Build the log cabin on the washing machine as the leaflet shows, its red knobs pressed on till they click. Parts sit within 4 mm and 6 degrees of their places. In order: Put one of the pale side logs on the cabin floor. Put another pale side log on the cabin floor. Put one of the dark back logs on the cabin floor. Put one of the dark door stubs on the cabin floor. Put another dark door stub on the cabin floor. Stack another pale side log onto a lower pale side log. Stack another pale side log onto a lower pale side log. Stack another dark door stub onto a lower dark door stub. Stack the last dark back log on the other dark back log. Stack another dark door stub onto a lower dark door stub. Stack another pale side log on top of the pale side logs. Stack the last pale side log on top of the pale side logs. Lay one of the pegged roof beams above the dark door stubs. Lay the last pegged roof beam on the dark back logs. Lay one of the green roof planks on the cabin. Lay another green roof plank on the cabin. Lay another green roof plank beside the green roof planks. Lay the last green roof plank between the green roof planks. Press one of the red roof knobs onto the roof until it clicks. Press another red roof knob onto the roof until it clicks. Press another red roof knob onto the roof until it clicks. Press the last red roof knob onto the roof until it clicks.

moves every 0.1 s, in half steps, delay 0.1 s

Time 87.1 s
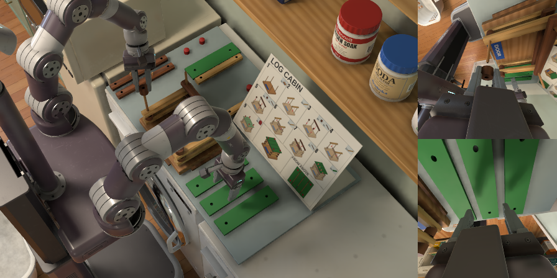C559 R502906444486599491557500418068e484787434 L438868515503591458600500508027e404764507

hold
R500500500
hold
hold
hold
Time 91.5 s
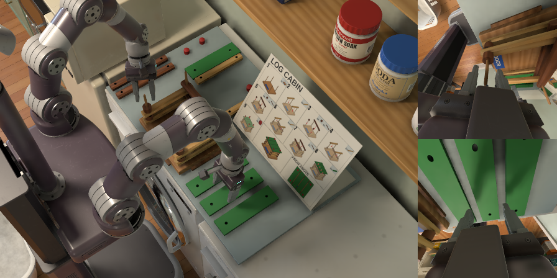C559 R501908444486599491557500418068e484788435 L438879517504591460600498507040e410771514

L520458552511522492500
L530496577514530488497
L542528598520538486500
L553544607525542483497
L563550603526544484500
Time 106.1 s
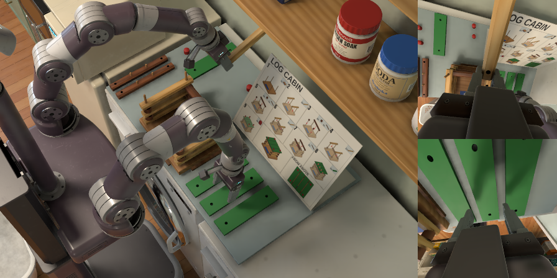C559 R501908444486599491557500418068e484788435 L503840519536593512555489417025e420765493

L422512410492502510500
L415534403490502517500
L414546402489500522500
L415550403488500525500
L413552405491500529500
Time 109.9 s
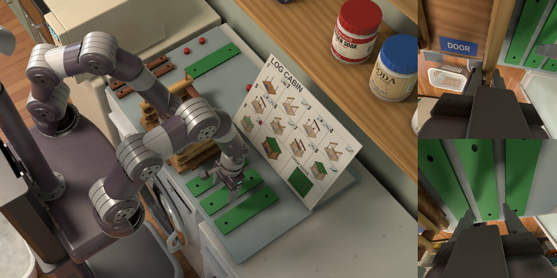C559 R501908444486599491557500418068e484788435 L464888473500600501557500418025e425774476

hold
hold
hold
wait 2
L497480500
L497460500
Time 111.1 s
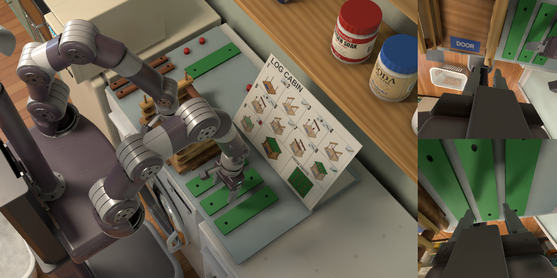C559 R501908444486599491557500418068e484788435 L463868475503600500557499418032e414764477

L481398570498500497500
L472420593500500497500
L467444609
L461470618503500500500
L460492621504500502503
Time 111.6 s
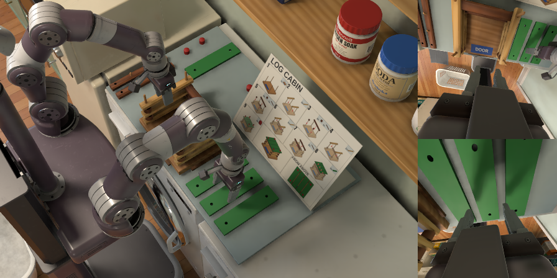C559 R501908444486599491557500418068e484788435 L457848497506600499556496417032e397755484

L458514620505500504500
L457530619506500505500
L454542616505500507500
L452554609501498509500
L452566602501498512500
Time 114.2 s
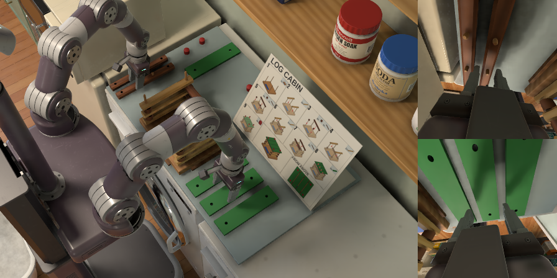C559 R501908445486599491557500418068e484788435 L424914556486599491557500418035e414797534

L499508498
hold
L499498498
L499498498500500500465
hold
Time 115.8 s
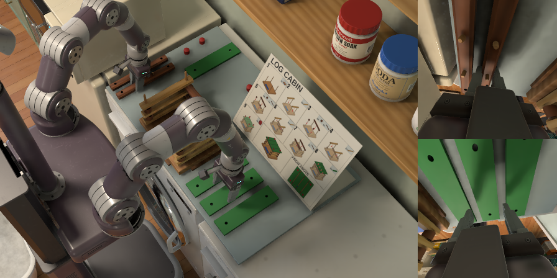C559 R501908445486599491557500418068e484788435 L424917556486599491557500418025e415799535

L500460497
L502430496
L504404488
L508386477500500500500
L513380464
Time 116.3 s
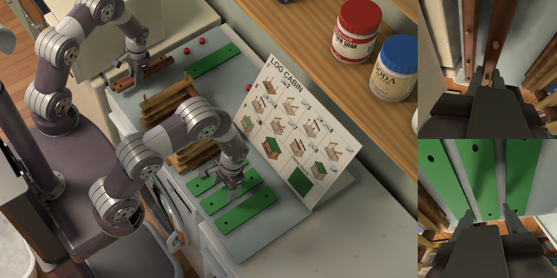C559 R501908445486599491557500418068e484788435 L424904555486599491556501417025e412788530

L520380452
L521382443497506500500
L524388437499526498500
L526398433499546496500
L526408433499564496500
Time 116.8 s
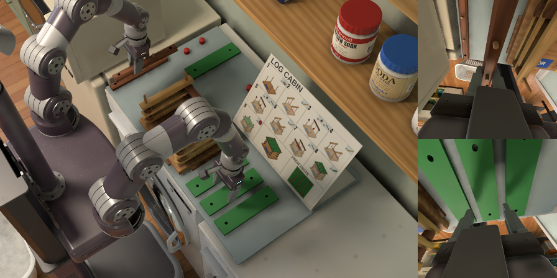C559 R501908444486599491557500418068e484788435 L429877545486599492553501415025e406767512

L526418433499574496500
L528426432499578496500
Re499500498 L530432428499578498500e474466445
L532442421500578500500
L534456417501576502500
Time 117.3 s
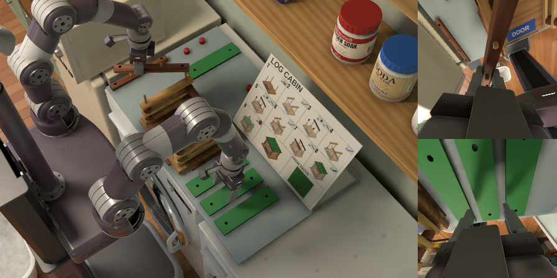C559 R501908444486599491557500418068e484788435 L437854526488599503488501401025e398756494

L534484417501576502500
L532514421501574504500
L524554437501568504500
L516580457501560504500
L508584477500540503500
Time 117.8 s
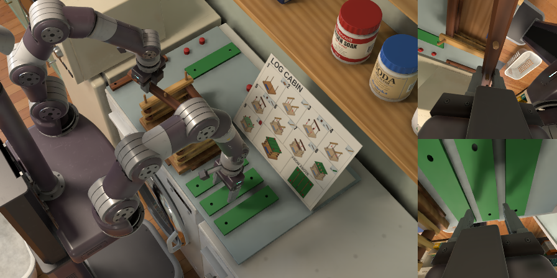C559 R501908444486599491557500418068e484788435 L445854506489599513430502429025e399755486

L502570489500520500500
L498550497499508498500
L496532498
L496516498
hold
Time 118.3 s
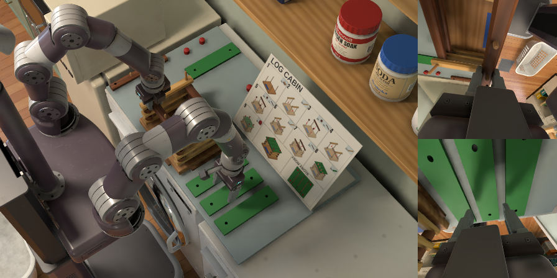C559 R501908444486599491557500418068e484788435 L447870503491598515417501444025e409760486

hold
hold
L498500501
L497504502
L496508501
L496510501
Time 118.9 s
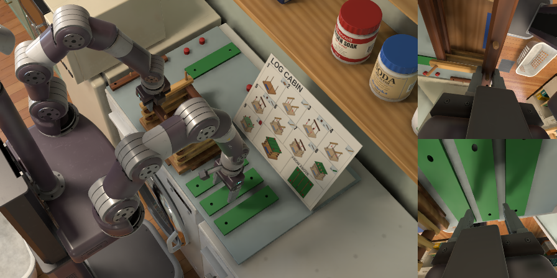C559 R501908444486599491557500418068e484788435 L447871503491599515417501444025e409761486

L497510500
L499510498
L499508498
hold
hold
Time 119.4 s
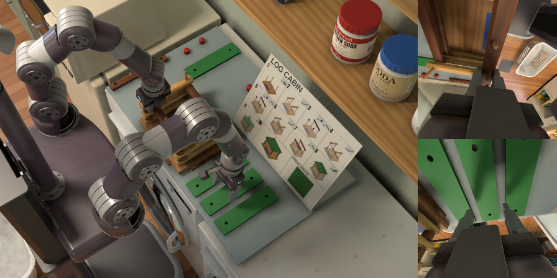C559 R501908444486599491557500418068e484788435 L447874503491598515417501444025e411762487

L497498500
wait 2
L497512500e503516500
L497528500
L497534500
L497530500
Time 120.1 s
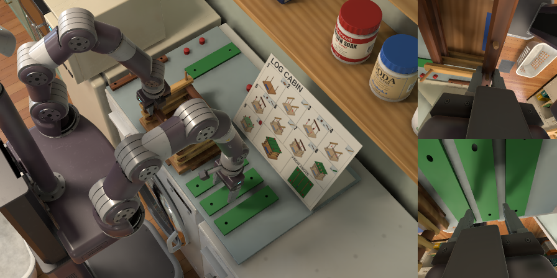C559 R501908444486599491557500418068e484789434 L446877503491599515417501444025e412765487

L497526500
L498518501500500500510
L497508500
L497502500
hold
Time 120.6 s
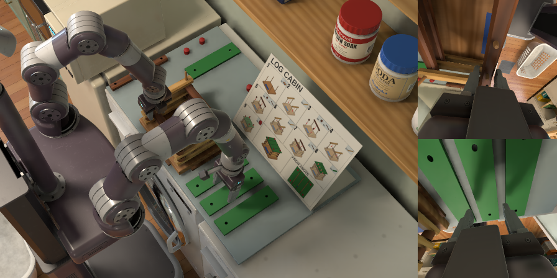C559 R501908444486599491557500418068e484788434 L447883503491598515417500444035e416768488

hold
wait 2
L499480498
L497460500
L494442509502496499500
L487432524500488497500
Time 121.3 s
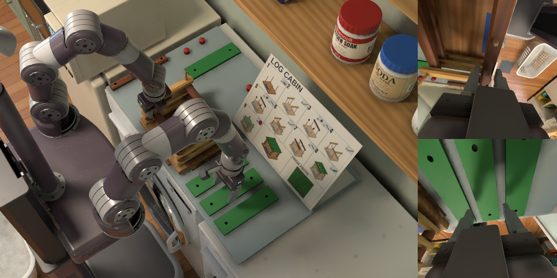C559 R501908444486599491557500418068e484788434 L447881503491598515417501444035e414766487

L474432550501470494500
L462440578499452491500
L453466597499436488500
L450496606499428488500
L452526605500424490500
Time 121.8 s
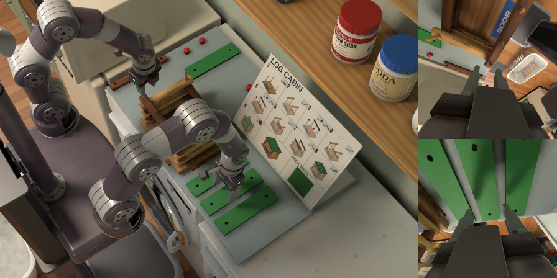C559 R501908444486599491557500418068e484789434 L440865518494599511439505421035e400759491

L452548602500422490500
L455566596499424491500
L456576590499426491500
L458584586500428493500
L458586583498430494500
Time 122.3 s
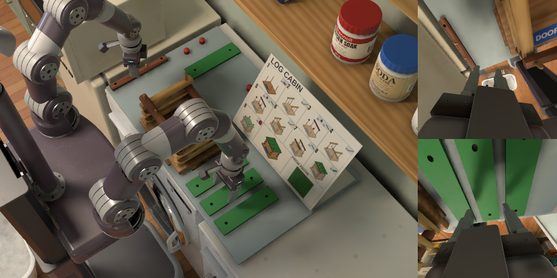C559 R501908444486599491557500418068e484788434 L428878544497600505503505400035e402766509

L461588576498434494500
L465590571499442496500
L472580557500458497500
L479566539499476498500
L488548521502488499500
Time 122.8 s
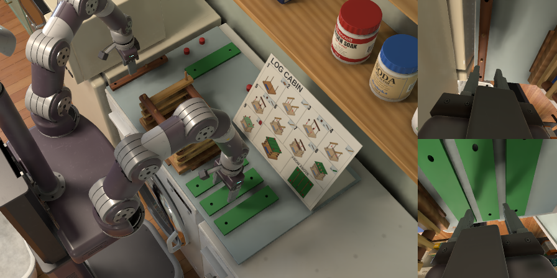C559 R501908445486599491557500418068e484788434 L419900563500600501553501415035e403783531

L495532506
L498516497
hold
hold
hold
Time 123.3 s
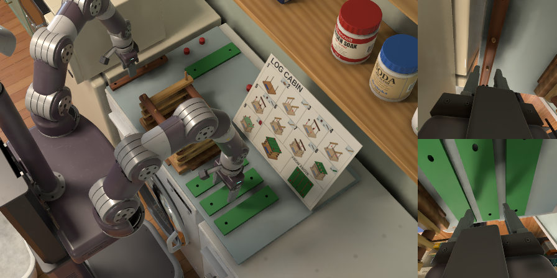C559 R501908445486599491557500418068e483788434 L418908566500600501557501418035e404790535

L499514498500502500500
L499530498
L499538498
L499536498
L499530498
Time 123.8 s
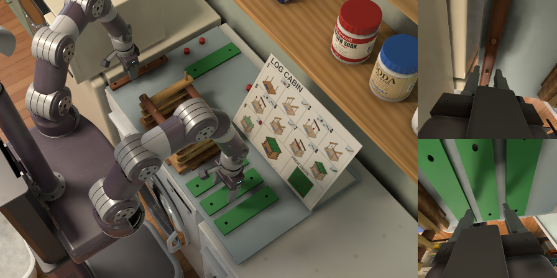C559 R501908445486599491557500418068e484788434 L418913566500600501556501417035e405794537

L499520496
L500508497
L499502498
L499498498
L499498498500500500465
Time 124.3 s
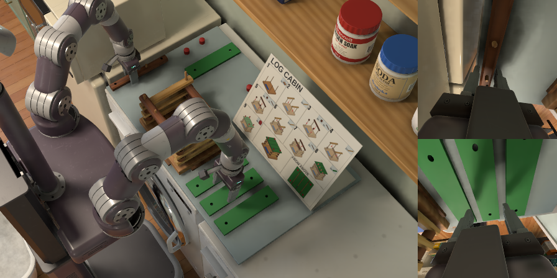C559 R501908445486599491557500418068e484788434 L418918566500600501556501417035e405798539

hold
hold
hold
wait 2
L499480498
L499458498
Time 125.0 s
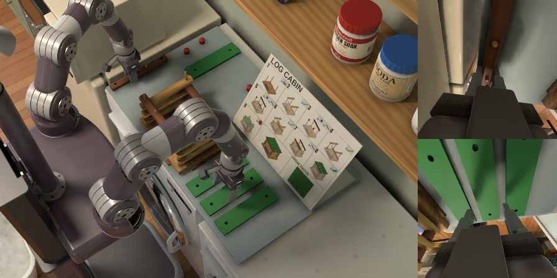C559 R501908445486599491557500418068e484788434 L418918566500600501556501417025e405798539

L500428497503500498500
L504404495505500497500
L511382492509500496500
L519374489513500494500
L528372485516500491500
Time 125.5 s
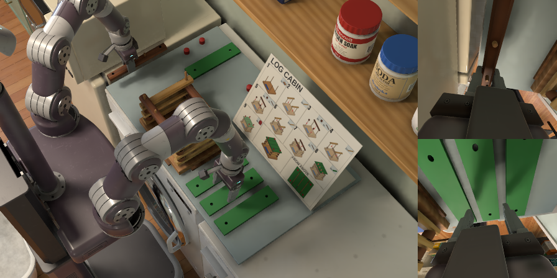C559 R501908445486599491557500418068e484788434 L419899566502600505556503417025e402782530

L538374478515502490500
L549378473513506491500
L556384465510514490500
L564392459511534495500
L573400454509554499500
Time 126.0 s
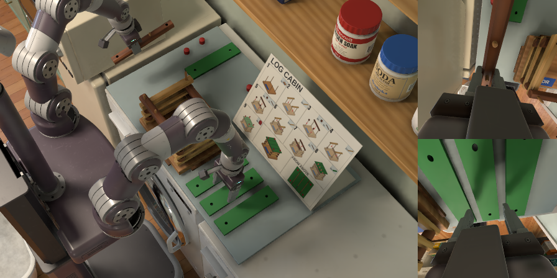C559 R501908444486599491557500418068e484788434 L430867560511598518553510416025e396763508

L578412447508566504500
L585422443505572507500
L591436438502574510500
L596450432499576513500
L600474427498576514500
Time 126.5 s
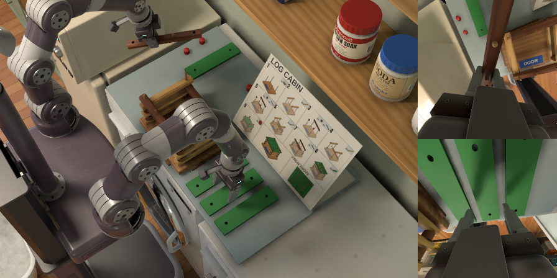C559 R501908444486599491557500418068e484789434 L450846546516597517499517401025e396757497

L600496427496576515500
L594528432494576516500
L584558438494574516500
L561586452493566515500
L539598468494552512500
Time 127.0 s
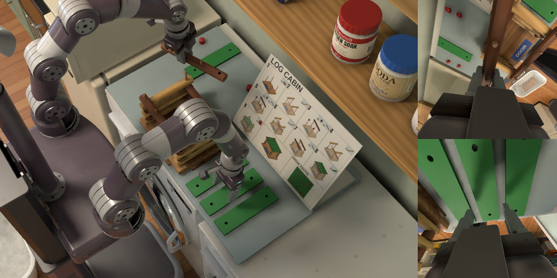C559 R501908444486599491557500418068e483788434 L475848529507600505436508424025e414763498

L517592483496532508500
L506574491498516504500
L499552496
L499532498
L499514498
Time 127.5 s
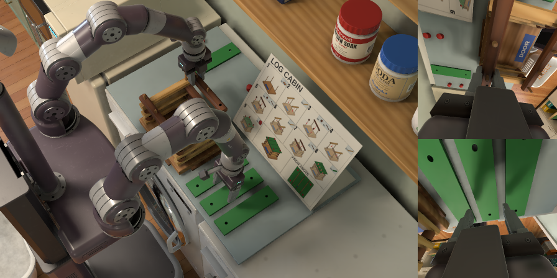C559 R501908444486599491557500418068e483788434 L480869525500600501418501443025e427774501

hold
L497500500
hold
hold
L497502500
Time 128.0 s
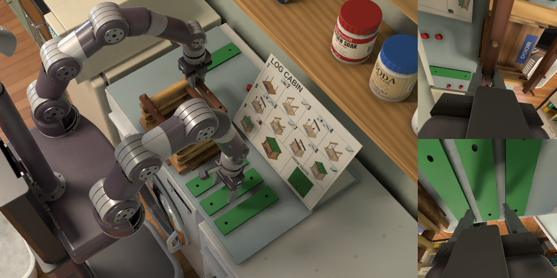C559 R501908444486599491557500418068e483788434 L480871525501600501418501443025e428775502

L497506500
L497510500
L497510500
L497510500
L497508500
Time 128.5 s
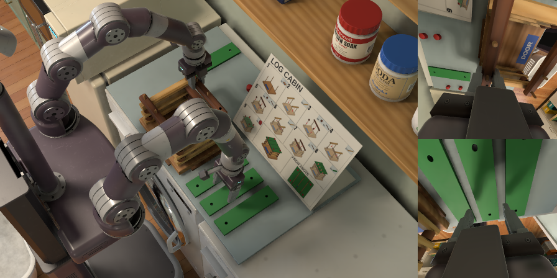C559 R501908444486599491557500418068e483788434 L480873525500600501418501443025e428776502

L497506500
hold
hold
hold
L499512498
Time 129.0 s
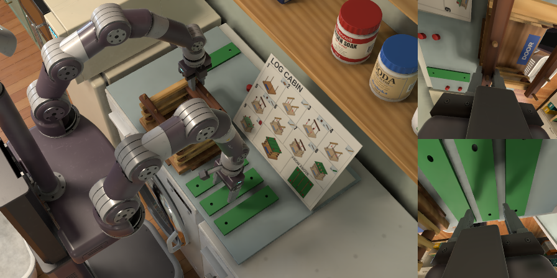C559 R501908444486599491557500418068e483788434 L480875525500600501418501443025e429777502

L499526498
L497532500
L497530500
L497524500
L497516500502500499510
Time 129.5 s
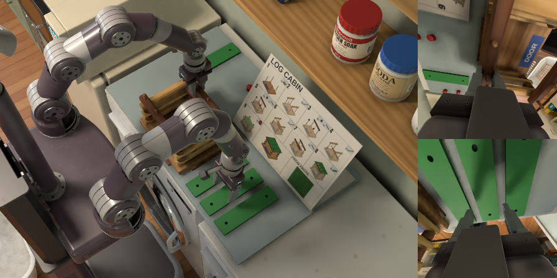C559 R501908444486599491557500418068e483788434 L480882525500600501418501443025e431780503

L497508500
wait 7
L498498501
hold
hold
hold
R499514498
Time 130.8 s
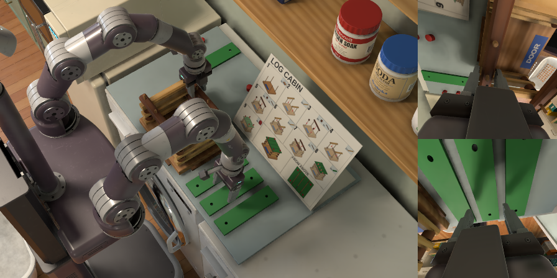C559 R501908444486599491557500418068e483788434 L480884525501600501418501443035e432781503

R500530500
R498538501
R498536501
R497528500
R499520498
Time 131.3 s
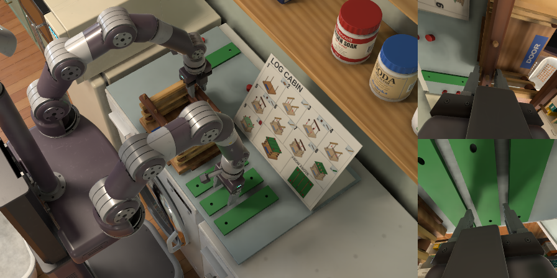C559 R502915445486599491557500418068e486794436 L480884525501600501418501443035e432781503

R499508498
R497502500500502500500
R497498500
R497498500500500500460
R499498498500500500460
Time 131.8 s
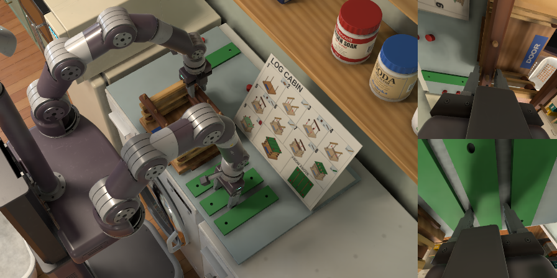C559 R501918445486599491556500417068e487797436 L480884525501600501418501443035e432781503

R499498498500500500460
R499498498500500500490
R497498500500500500490
R497498500500500500490
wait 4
R500480500 L497482500
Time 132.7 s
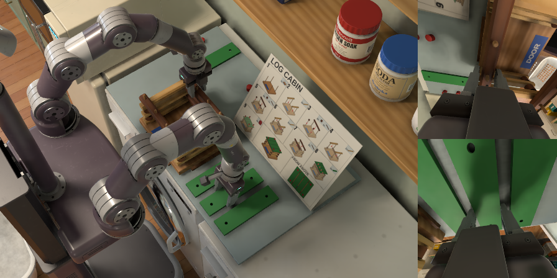C559 R501918444486599491556500417057e487797436 L480884525501600501418501443035e432781503

R498456501500500497500 L497464500
R498422504506500491500 L497444507500496500500
R494396509510500483500 L498432518500490500500
R490380514515500477500 L504426544500472497500
R485374520519500472500 L508430567501452494512
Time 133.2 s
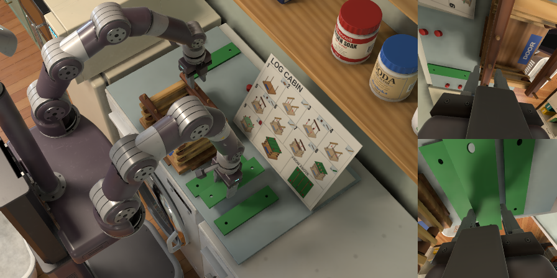C559 R501900446495600496556500417057e480784433 L481872528501600501421502439035e428777503

R478374528520500473500 L512458587503436493500
R470376534521500478500 L514490596503430490527
R462380539520498486500 L514526596503426490500
R454382542515498494500 L513548591500426490506
R444388549508498504500 L512568587500426490500
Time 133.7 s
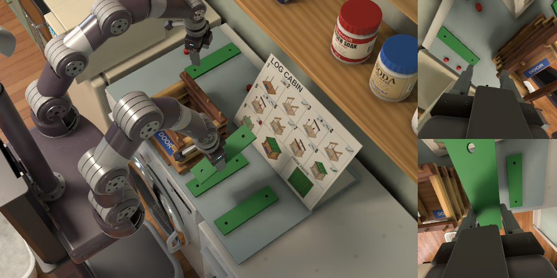C559 R494869454515598514557503418057e453760420 L484868551506600505469506405068e428780512

R437396557500498514500 L512578582501426487500
R433414564493498522500 L510586581501426487500
R432436570488498525500 L511590578498426487500
R443480572486498525500 L511594571498434487500
R460522568482498523500 L511592564499444488500
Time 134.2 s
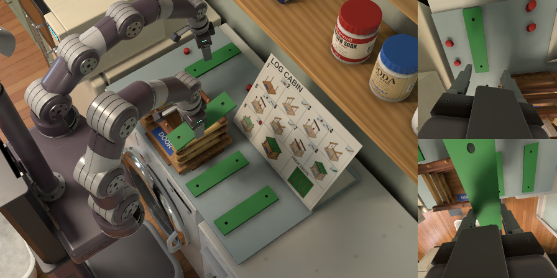C559 R478847469501600510557507418057e441753416 L487889572512599508535504406068e433799526

R482564554479500519500 L508582546500462493500
R500590542477500516500 L505566531501478494500
R508590526484500512500 L502546513502490496500
R510572515492500506500 L500530503
R507548503497500502500 L499512496
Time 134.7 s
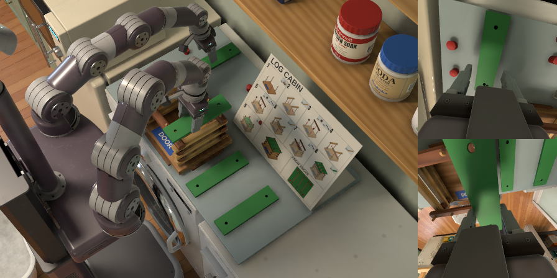C559 R476865481487599492556501417057e453764438 L489906582514598511557501418068e435819533

R500532497
R499516498
L498500497
hold
hold
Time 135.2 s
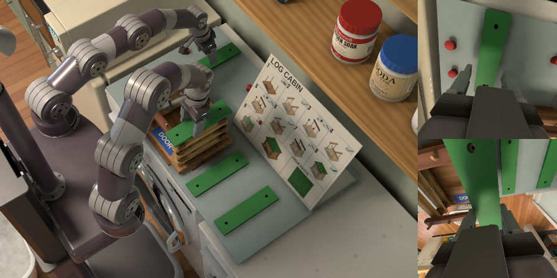C559 R477871482486599491556500417057e456769443 L489907582515598511557501418068e435820533

hold
hold
L499496496
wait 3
R498502497
R498506497
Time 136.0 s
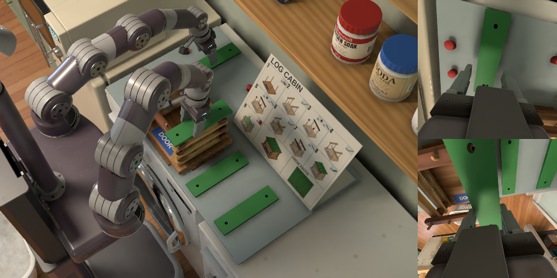C559 R477871482486599491556500417057e456769443 L489907582515598511557501418068e435820533

R499510496
R500510497
R499510498
R499510498
R498508497
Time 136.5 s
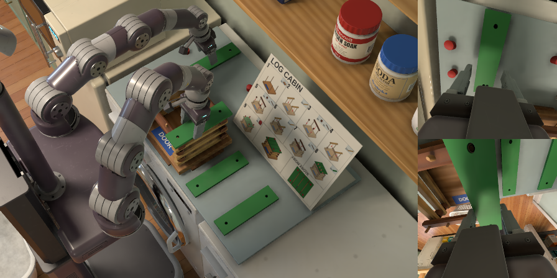C559 R477874482486599491556500417057e457770444 L489907582515598511557501418068e435820533

R498502497502502499500
hold
hold
R500498497
hold
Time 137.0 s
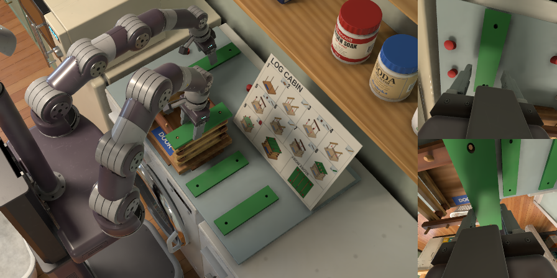C559 R476875482486599491556501417057e457770444 L489907582515598511557501418068e435820533

hold
R500498497
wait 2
R499506496
R499514496
R499516496
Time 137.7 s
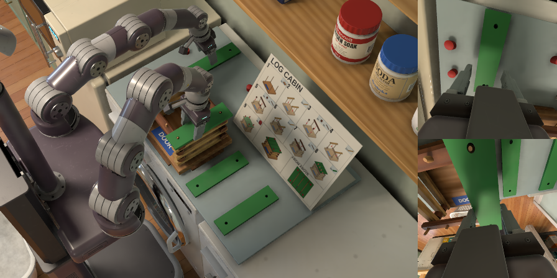C559 R477875482486599491556501417057e457771444 L489907582515598511557501418068e435820533

R500514497500500500511
hold
hold
hold
hold
hold
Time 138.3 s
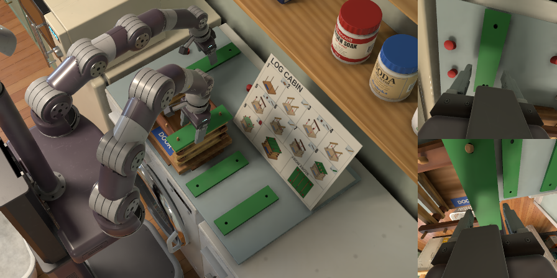C559 R477878481486599491556501417068e458772445 L489907582515598511557501418068e435820533

hold
L499512496
L499528496
L499536496
L499534498
L499528498
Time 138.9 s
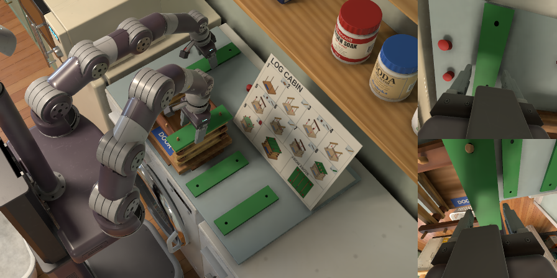C559 R477878481486599491556501417068e458772445 L489912582514598511557501418068e435824533

L499520498
hold
hold
hold
L498498497500500500460
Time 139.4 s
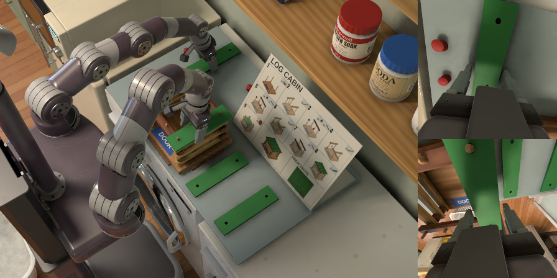C559 R477878481486599491556501417068e458772445 L489917582515598511557501418068e435828533

L499498498500500500460
L499498498500500500460
L499498498500500500490
L498498497500500500490
L498498497500500500490
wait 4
R499482498 L499480496
